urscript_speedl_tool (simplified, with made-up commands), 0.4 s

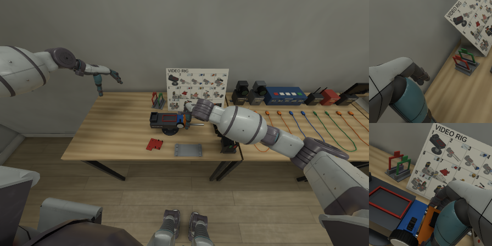R 15 620 478, -20 98 0, -2 0 100, 84, tips 21 1 155, 33 106 155, 9 106 154. L -460 491 629, 0 100 1, -54 1 -84, 119, tips 21 14 152, 30 -130 154, 6 -130 154. Base. Head 8 54. Camera 718, 0 81 59, 100 0 0

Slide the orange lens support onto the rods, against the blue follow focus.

right: speedl(in_tool([0.014, 0.000, 0.004, 0.00, 0.00, 0.00]), a=5)
right: rq_move(107)
right: set_thumb([0.000, 0.000, 0.000])
right: set_index([0.000, 0.000, 0.000])
right: set_middle([0.000, 0.000, 0.000])
left: speedl(in_tool([0.000, 0.000, 0.000, 0.00, 0.00, 0.00]), a=5)
left: rq_move(0)
left: set_thumb([0.000, 0.000, 0.000])
left: set_index([0.000, 0.000, 0.000])
left: set_middle([0.000, 0.000, 0.000])
set_base([0.000, 0.000, 0.000])
set_head([0.00, 0.00])
